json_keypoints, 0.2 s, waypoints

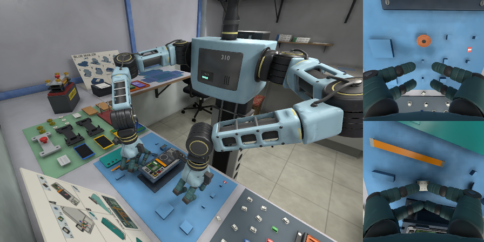R 491 -87 4, -4 13 -99, -96 -29 0, 11, tips 19 -14 109, 19 13 110, -19 8 109, -19 -7 109. L 446 154 33, 0 -6 -100, -100 0 0, 25, tips 19 21 109, 19 -20 109, -19 -20 109, -19 20 109. Base. Camera 725 354 506, -64 -57 -52, -67 74 0
{"right": {"points": [495.2, -103.1, 123.3, 505.4, -83.0, 4.5, 475.9, -92.0, 4.4], "thumb": [18.6, -13.6, 109.0], "index": [18.6, 13.4, 109.8], "middle": [-18.6, 8.0, 108.7], "ring": [-18.6, -7.4, 108.8]}, "left": {"points": [446.3, 161.7, 153.0, 424.1, 154.2, 33.2, 468.8, 154.2, 33.3], "thumb": [18.6, 20.5, 109.4], "index": [18.6, -20.3, 109.2], "middle": [-18.6, -20.3, 109.3], "ring": [-18.6, 20.2, 109.2]}, "base": [0.0, 0.0, 0.000]}

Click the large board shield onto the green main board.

{"right": {"points": [495.2, -103.1, 123.1, 500.2, -84.5, 4.2, 481.0, -90.3, 4.2], "thumb": [18.6, -10.6, 107.9], "index": [18.6, 8.4, 106.8], "middle": [-18.6, 5.5, 106.8], "ring": [-18.6, -4.9, 106.9]}, "left": {"points": [446.2, 161.8, 153.0, 423.9, 154.3, 33.2, 468.9, 154.2, 33.3], "thumb": [18.6, 21.2, 109.7], "index": [18.6, -20.4, 109.1], "middle": [-18.6, -20.4, 109.2], "ring": [-18.6, 20.3, 109.1]}, "base": [0.0, -0.2, 0.000]}
